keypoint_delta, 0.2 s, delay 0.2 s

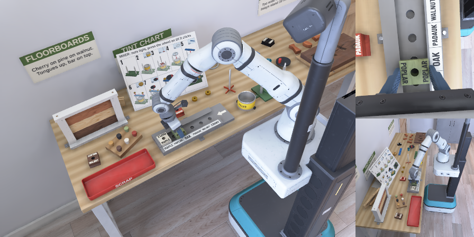R -110 1078 916, 23 97 13, 49 0 -87, 57. Base. Camera 1119, -8 73 68, 99 10 0

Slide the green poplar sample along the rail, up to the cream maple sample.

R473500485505499490495499507 B500500500
